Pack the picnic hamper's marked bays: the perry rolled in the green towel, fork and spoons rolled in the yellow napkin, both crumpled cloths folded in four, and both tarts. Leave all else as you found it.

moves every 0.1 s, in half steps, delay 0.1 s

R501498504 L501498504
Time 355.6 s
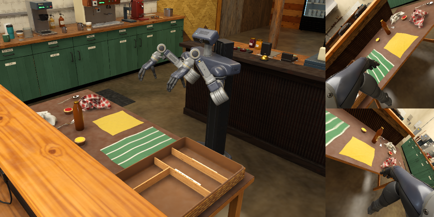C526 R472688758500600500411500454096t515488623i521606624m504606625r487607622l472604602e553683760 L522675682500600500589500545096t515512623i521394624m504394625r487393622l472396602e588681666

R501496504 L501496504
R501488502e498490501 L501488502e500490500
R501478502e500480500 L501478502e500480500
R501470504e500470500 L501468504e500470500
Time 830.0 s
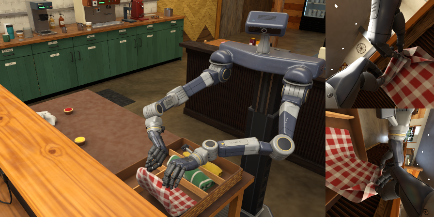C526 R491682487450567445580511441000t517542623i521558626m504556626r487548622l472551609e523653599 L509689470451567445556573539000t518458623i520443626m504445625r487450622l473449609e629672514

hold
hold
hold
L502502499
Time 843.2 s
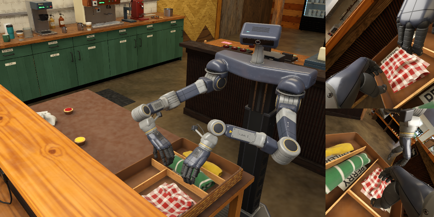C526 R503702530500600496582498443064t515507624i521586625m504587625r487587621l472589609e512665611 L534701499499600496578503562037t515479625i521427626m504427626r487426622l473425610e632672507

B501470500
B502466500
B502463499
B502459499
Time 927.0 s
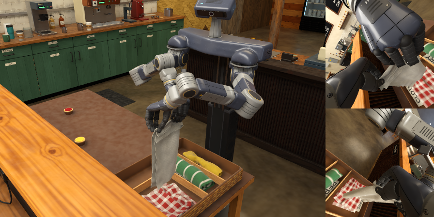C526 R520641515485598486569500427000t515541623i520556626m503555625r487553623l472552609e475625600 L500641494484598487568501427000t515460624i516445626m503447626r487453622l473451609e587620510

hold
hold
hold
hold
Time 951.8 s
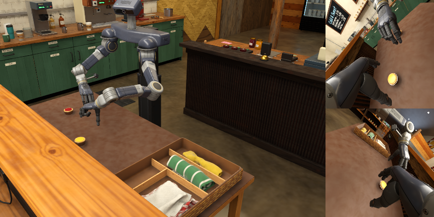C526 R386700664504598481554482418083t515498625i523598627m505594627r489547600l476555601e345678763 L399698615475597498585521452096t515512623i524394624m506394625r490460567l479462560e488667651

Rm501508499l501493467
Rl500500487
Rr500501495l501500494
Ll500499500
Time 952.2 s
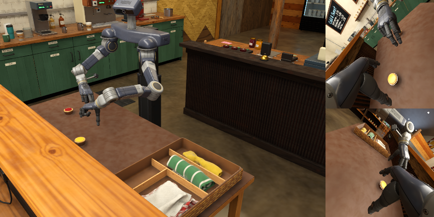C526 R386700664504598481554482418096t515488623i524605625m506606625r490539570l478539562e345678763 L399698615475597498585521452096t515512623i524394624m506394625r490460566l479462560e488667651

Rr500500498
Rr500500499
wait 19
R477502526502514499500t500504501i500495501m500495500 L491502505501486498500t500493501i500507501m500505500
R454506547504530499500i500495501 L483508505503472497500
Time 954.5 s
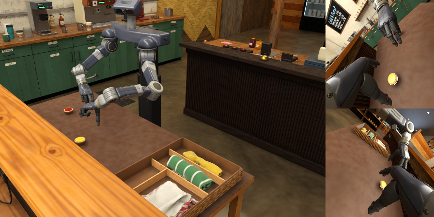C526 R386700664504598482553482417096t515488623i524605625m506606625r490540566l479539559e345678763 L398698615475597498586521454096t515512623i524394624m506394625r490460566l478461560e488667651

R445508554503536497500t500504501i500496500m500495500 L481510508505466494500t500495501m500505500
R447508554505536496500t501503501i500501499m500497500 L481510508505466494500m500503500
R447508552506534498500i501503498 L481510506505468494500
R449510551506534498500t500502500i501504498e507518550 L482512503505468494500e502500501
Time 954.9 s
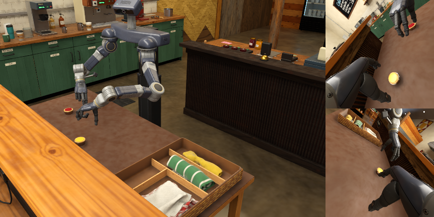C526 R374702676501599484528485405089t515493625i523595627m506600625r490540566l479539559e345684776 L394700616480598496596518478090t515506624i524401625m506400625r490460566l478461560e490670653

R449510551506534498500i501504498e509516550 L480512504503466495500e502498499
R447508552506534498500i500504498e514518546 L480510504503466495500
R447510552506534498500t500502500i500507498m500498500e517520543 L481510506505468494500
R447510552506534498500t500509502i500504499m500495500r500501498l500500498e518518540 L481510506505468494500
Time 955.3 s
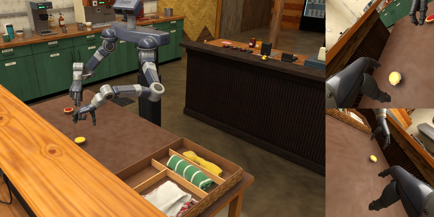C526 R362704687499599488502488401087t515495624i523595627m506599625r490540566l479539559e348689787 L390703616486599495599514503090t515506624i524401625m506401625r490460566l478461560e490670653

R449508551506534498500t500499500i500504498m500500499r500501500l500500501e519516536 L481510506505466494500
R449508551506534498500m500502500r500500501l500500501e521516533 L483512505505466494500
R449510551506534498500i500503498e520514532 L482510503503468497500
R447510552506534498500i501503498e521512527 L480510504503468497500
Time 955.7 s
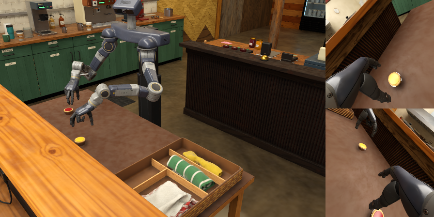C526 R350706698499600492475492403086t515496625i523596627m506599625r490540566l479539560e353693796 L386706616491600495595510529090t515506624i524401625m506401625r490460566l478461560e488669652

R447508552506534498500i501504498e520510523 L480510504505466494500
R450510549504534499500e518510519 L483512505505466494500
R461520537504530499500t500506501i500506499m500497500r500500499l500500499 L487522504503472497500
R474532525504524499500t500513502i500502499m500494500r500500497l500500497 L490532503503476497500
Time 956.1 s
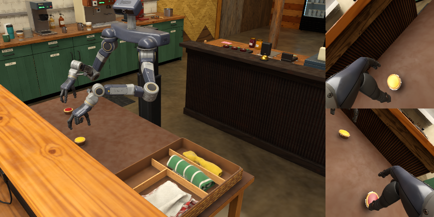C526 R338709709499600496451495413087t515495625i524596627m506599625r490540566l479539560e358696802 L382709617496600497585505552090t515506624i524401625m506401625r490460566l478461560e483669651

R478536517504522499500t501518502i500498501m500491500l501500497 L492536500503478497500
R478536517504524499500t500494499i500501499m500503500r500500501l500500501 L492536502503478497500
R479536519504524499500i500502499l500500502 L492536502503478495500
R480534517504520499500 L492532502501480496500
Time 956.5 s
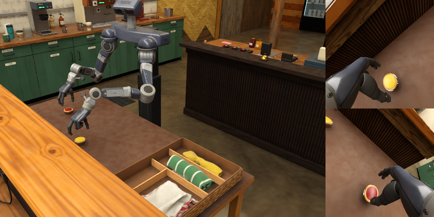C526 R333717713500600499436499423079t515503626i524597626m506596626r490540565l479539558e364699803 L380717617499600499575501566090t515506624i524401625m506401625r490460566l478461560e478673652

R486520510502512499500 L495520504501488498500
L499506502500496500500
hold
R502498501 L502496501
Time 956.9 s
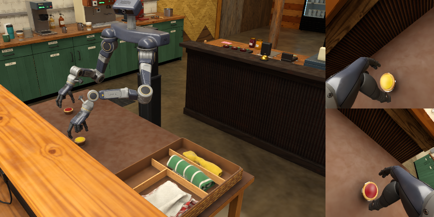C526 R330721714500600500430500428089t515495625i524599626m506599625r490540566l478539559e367701803 L379721617500600500570500572090t515506624i524401625m506401625r490460566l478461560e474674653

hold
hold
L500498500
R502498499 L501498498
hold
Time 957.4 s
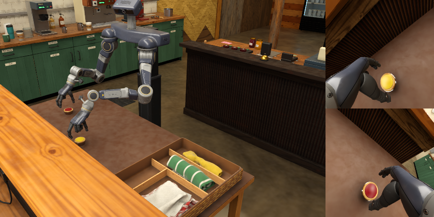C526 R330721714500600500430500428089t515495625i524599626m506599625r490540566l478539559e367701803 L379721617500600500570500571090t515506624i524401625m506401625r490460566l478461560e475674653

hold
hold
R503538503e521508506 L501536504e497506505
R503570503e543516510 L501570504
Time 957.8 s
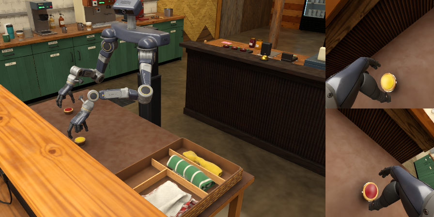C526 R330722714500600500430500428089t515495625i524599626m506599625r490540566l478539559e367701803 L379722616500600500570500571090t515506624i524401625m506401625r490460566l478461560e475674653

R503558503e537514504 L503560503
R501532502e519508501 L502532501
R501522502e511504501 L501522502
R501520504e509502502 L501520502
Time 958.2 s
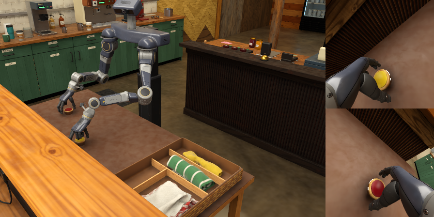C526 R331734714500600500430500428089t515495625i524599626m506599625r490540566l478539559e374704804 L379734617500600500570500571090t515506624i524401625m506401625r490460566l478461560e474678656

R502512501 L501510502
hold
hold
L502498501
Rt500503500i500497500m500496500 Lt500495500i500505500m500504500
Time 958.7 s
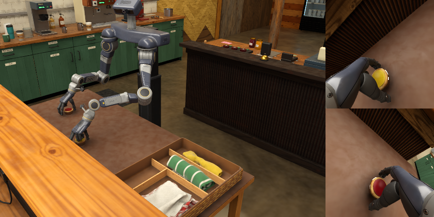C526 R331736714500600500430500428089t515495625i524599626m506599625r490540566l478539559e376704804 L379736617500600500570500571090t515506624i524401625m506401625r490460566l478461560e474679656

Rt500504500i500496500m500495500 Lt500494500i500506500m500505500
Ri500496500m500495500 Lt500495500i500505500m500505500
Rt500503500i500497500m500495500 Lt500495500i500505500m500505500
Rt500503500i500497500m500495500 Lt500495500i500506500m500505500
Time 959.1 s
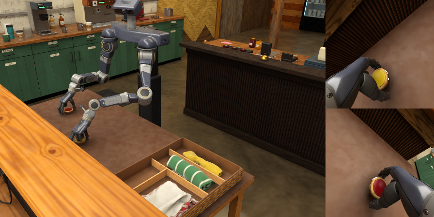C526 R331736714500600500430500428080t515499625i523594626m506594625r490540566l478539559e376704804 L379736617500600500570500571078t515500624i524407625m506406625r490460566l478461560e474679656

Rt500503500i500497500m500495500 Lt500495500i500506500m500505500
Rt500503500i500497500m500495500 Lt500495500i500506500m500505500
Rt500503500i500497500m500495500 Lt500495500i500506500m500505500
Rt500503500i500497500m500495500 Lt500495500i500505500m500505500
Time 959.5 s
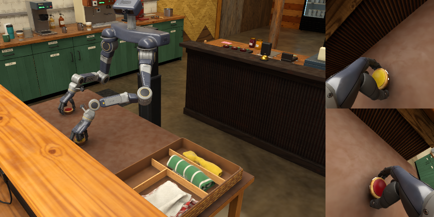C526 R331736714500600500430500428071t515503625i523591626m506587625r490540566l478539559e376704804 L379736617500600500570500571065t515493624i524415625m506413625r490460566l478461560e474679656

Rt500503500i500497500m500495500 Lt500495500i500505500m500505500
Rt500503500i500497500m500495500 Lt500495500i500505500m500505500
Rt500503500i500496500m500495500 Lt500501500i501500500m501505500
Rt500503500m500495500 Lt500501500i500499500m501505500
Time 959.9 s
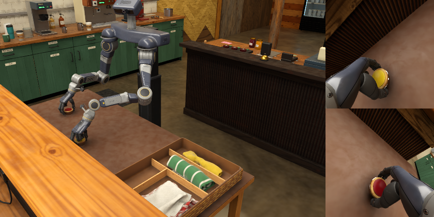C526 R331736714500600500430500428063t515506625i523587626m506581625r490540566l478539559e376704804 L379736617500600500570500571056t515490624i524420625m506419625r490460566l478461560e474679656

Rt500503500i500496500m500495500 Lt500496500i500502500m500501500l500500499
Rt500498500i500496500m501500500 Lt500493500r500500498l501500498
Ri500496500m500501500 Li500503500r500500497l501500497
Ri500496500 Lm500502500r500500497
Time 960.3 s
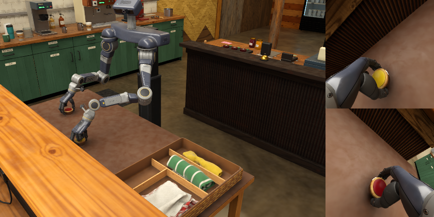C526 R331736714500600500430500428059t515506625i523582626m507579626r490540566l478539559e376704804 L379736617500600500570500571055t515489624i524420625m506419625r490460565l479461558e474679656

Ri500495500 Lr500500497l500500498
Rt500499500i500495500 Lt501496500r500499498l500499498
Ri500498500 Lm500502499
Rt500505500m500497499r500500499
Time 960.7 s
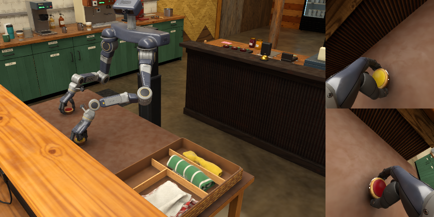C526 R331736714500600500430500428059t515504625i523577626m506579626r490540566l478539559e376704804 L379736617500600500570500571054t515489624i524420625m506419626r490459561l479460555e474679656

Rr500500497l501500498
hold
Ri500497499m500497500r500500497l501500497
Ri500496499
Rt500504500r500501498l500501498
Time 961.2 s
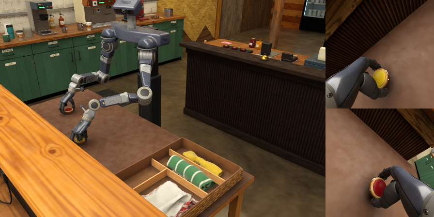C526 R331736714500600500430500428056t515507625i524578626m506577625r490540563l479539557e376704804 L379736617500600500570500571054t515489624i524420625m506420625r490459561l479460555e474679656

hold
R501496502 L501496502t500496500i500503500m500502500r499500499
R501488502 L501488502
R501480504 L501480502
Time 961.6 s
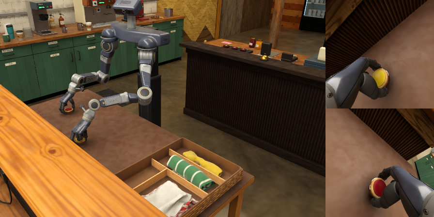C526 R331735714500600500430500428054t515507625i524577625m506576625r490541561l479540555e376704804 L379735617500600500570500571053t515488625i524421625m506420625r490459561l479460555e474678656

R501472504 L502470501
R502466501 L501464502
R502464501 L501464502
R501464502t501504500i500497500m500498500r500500499 L497464505
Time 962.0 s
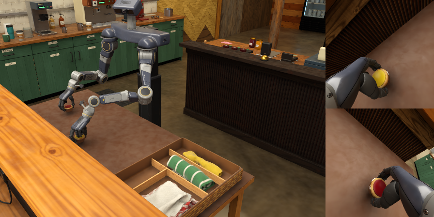C526 R331729714500600500430500428054t515507625i524576625m506576625r490541561l479540555e373703804 L379729617500600500570500571052t515488625i524421626m506420625r490459561l479459555e474677655

R495460504 L484458515
R492454507 L465452529
R490452507 L456452534e461474487
R490452507 L456452534e459472487
